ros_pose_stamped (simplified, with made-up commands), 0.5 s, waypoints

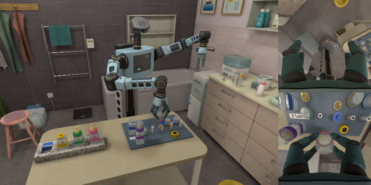R 550 -248 175, 1 0 -100, 36 93 0, 28, tips 19 -22 130, 19 22 130, -19 22 131, -19 -22 130. L 428 365 368, 0 0 -100, 52 -86 0, 112, tips 19 66 131, 19 -66 131, -19 -66 131, -19 66 131. Base. Camera 1149 -941 757, -68 60 -42, 66 75 0
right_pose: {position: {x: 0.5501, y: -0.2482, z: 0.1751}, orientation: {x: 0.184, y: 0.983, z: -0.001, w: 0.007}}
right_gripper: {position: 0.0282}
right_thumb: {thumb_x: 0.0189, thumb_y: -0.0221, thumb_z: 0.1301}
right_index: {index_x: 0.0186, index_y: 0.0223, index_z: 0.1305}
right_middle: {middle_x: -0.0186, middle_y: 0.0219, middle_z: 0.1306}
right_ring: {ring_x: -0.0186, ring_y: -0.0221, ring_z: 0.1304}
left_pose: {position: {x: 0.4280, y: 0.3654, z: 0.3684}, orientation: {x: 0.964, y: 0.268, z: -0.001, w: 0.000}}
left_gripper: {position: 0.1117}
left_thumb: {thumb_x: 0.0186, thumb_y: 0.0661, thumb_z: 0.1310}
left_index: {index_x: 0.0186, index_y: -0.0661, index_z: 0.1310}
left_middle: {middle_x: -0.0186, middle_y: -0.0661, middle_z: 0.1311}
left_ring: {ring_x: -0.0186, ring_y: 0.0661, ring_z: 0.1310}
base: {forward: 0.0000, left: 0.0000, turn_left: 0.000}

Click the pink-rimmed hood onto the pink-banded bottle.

right_pose: {position: {x: 0.4463, y: -0.4157, z: 0.2067}, orientation: {x: 0.208, y: 0.978, z: -0.001, w: 0.001}}
right_gripper: {position: 0.0137}
right_thumb: {thumb_x: 0.0185, thumb_y: -0.0108, thumb_z: 0.1265}
right_index: {index_x: 0.0186, index_y: 0.0046, index_z: 0.1239}
right_middle: {middle_x: -0.0186, middle_y: 0.0033, middle_z: 0.1239}
right_ring: {ring_x: -0.0186, ring_y: -0.0046, ring_z: 0.1239}
left_pose: {position: {x: 0.4277, y: 0.3641, z: 0.3690}, orientation: {x: 0.964, y: 0.268, z: 0.000, w: 0.000}}
base: {forward: 0.0000, left: 0.0001, turn_left: 0.000}
